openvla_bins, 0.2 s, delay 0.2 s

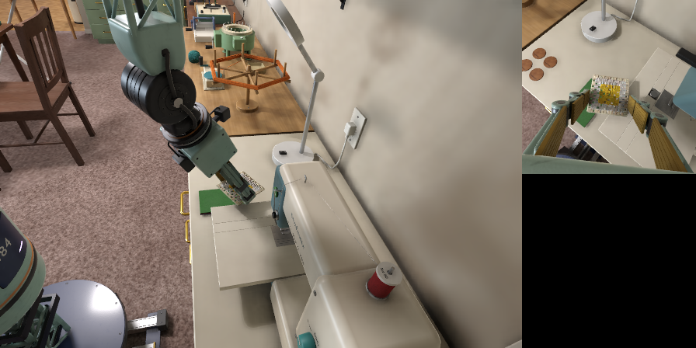R -68 27 718, 26 46 85, 67 54 -51, 91. Camera 632, 7 -74 -67

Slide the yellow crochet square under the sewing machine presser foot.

131 150 108 127 149 145 119
